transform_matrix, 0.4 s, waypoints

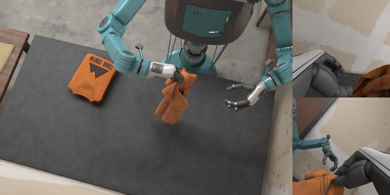R 472 -73 471, -3 57 -82, 8 82 57, 0, tips 14 38 126, 21 51 126, 5 53 127. L 472 137 406, 0 -91 -42, -100 0 -1, 37, tips 16 -23 123, 21 -74 125, 4 -77 124. Base. Camera 901 -85 1528, -30 -8 -95, -21 98 -2
right matrix: -0.996 0.082 -0.027 0.472 0.052 0.817 0.574 -0.073 0.069 0.570 -0.819 0.471; gripper: 0.000; thumb: 0.014 0.038 0.126; index: 0.021 0.051 0.126; middle: 0.005 0.053 0.127
left matrix: -0.006 -1.000 0.003 0.472 -0.422 -0.001 -0.907 0.137 0.907 -0.006 -0.422 0.406; gripper: 0.037; thumb: 0.016 -0.023 0.123; index: 0.021 -0.074 0.125; middle: 0.004 -0.077 0.124
base: 0.000 0.000 0.000

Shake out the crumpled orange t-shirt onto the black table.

right matrix: -0.989 -0.069 -0.132 0.451 -0.132 0.818 0.559 -0.072 0.069 0.571 -0.818 0.471; thumb: 0.020 0.080 0.103; index: 0.018 0.024 0.111; middle: 0.005 0.037 0.118
left matrix: -0.088 -0.980 -0.178 0.459 -0.412 0.198 -0.889 0.104 0.907 -0.005 -0.422 0.416; gripper: 0.043; thumb: 0.015 -0.018 0.124; index: 0.021 -0.076 0.125; middle: 0.004 -0.076 0.125
